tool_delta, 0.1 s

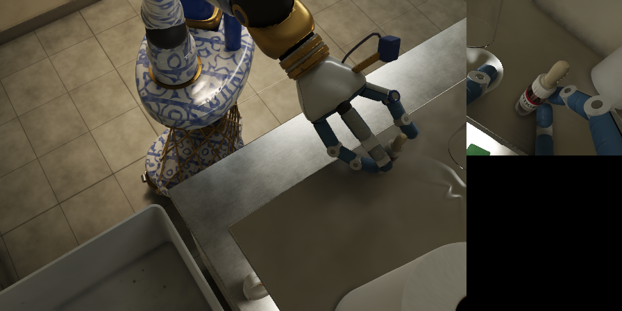R 185 487 222, 61 44 -66, -73 -1 -68, 42, tips 0 -62 147, 11 6 146, -10 7 146. Camera 1065, -1 91 42, 100 1 0

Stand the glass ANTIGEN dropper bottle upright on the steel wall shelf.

R500502499500500500502t500497499i500501500m500500500
